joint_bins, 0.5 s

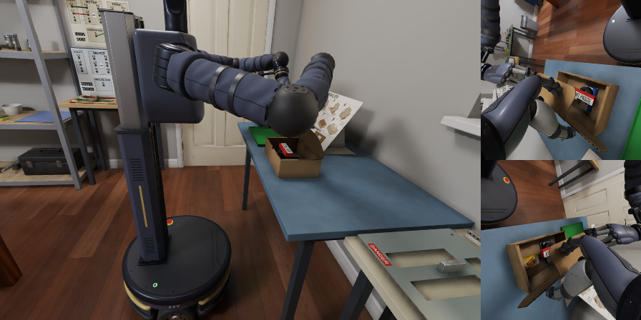R joints 78 48 -70 111 102 -71 -71, 481 -105 961, 41 10 -90, -51 85 -14, 78, tips 15 1 124, 24 95 125, 7 93 125, -10 41 66, -21 39 60. L joints 82 49 -75 109 106 -69 -74, 485 108 961, 41 -11 -91, 53 83 14, 78, tips 15 -1 124, 24 -94 125, 6 -93 125, -10 -41 66, -21 -39 60. Torso joints 632. Base. Camera 148 -846 1182, 14 89 -44, 99 -13 6

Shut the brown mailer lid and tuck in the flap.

130 105 126 65 179 76 65 203 128 128 128 128 127 129 128 128 128 128 128 128 128 128 128 127 103 127 65 177 72 66 203 128 128 128 128 128 128 128 128 128 128 128 128 128 128 128 129 128 128 128
